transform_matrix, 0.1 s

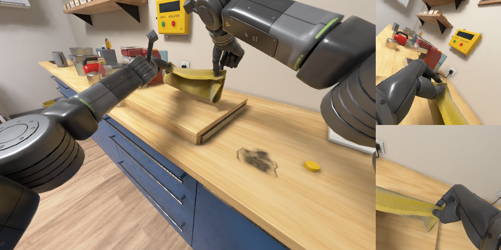R 744 -148 193, 33 7 -94, 63 -76 16, 0, tips 16 38 124, 16 55 127, 6 45 63, -10 43 56, -22 42 51. L 899 41 191, 71 -66 -25, -70 -67 -23, 0, tips 17 -36 124, 17 -51 126, 6 -45 63, -10 -43 56, -22 -42 51. Head -4 16. Camera 235 -5 295, 85 -7 -53, -7 -100 2
right matrix: 0.706 0.628 0.328 0.744 0.646 -0.761 0.068 -0.148 0.292 0.163 -0.942 0.193; gripper: 0.000; thumb: 0.016 0.038 0.124; index: 0.016 0.055 0.127; middle: 0.006 0.045 0.063; ring: -0.010 0.043 0.056; little: -0.022 0.042 0.051
left matrix: 0.018 -0.703 0.711 0.899 -0.344 -0.672 -0.656 0.041 0.939 -0.232 -0.254 0.191; gripper: 0.000; thumb: 0.017 -0.036 0.124; index: 0.017 -0.051 0.126; middle: 0.006 -0.045 0.063; ring: -0.010 -0.043 0.056; little: -0.022 -0.042 0.051
head: -0.068 0.279

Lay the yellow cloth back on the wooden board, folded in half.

right matrix: 0.704 0.628 0.333 0.746 0.647 -0.760 0.066 -0.145 0.294 0.169 -0.941 0.194; thumb: 0.022 0.080 0.098; index: 0.027 0.008 0.094
left matrix: 0.012 -0.699 0.715 0.901 -0.342 -0.674 -0.654 0.044 0.939 -0.237 -0.248 0.193; thumb: 0.022 -0.079 0.099; index: 0.027 -0.009 0.095; middle: 0.006 -0.045 0.062; ring: -0.011 -0.043 0.055; little: -0.021 -0.042 0.051
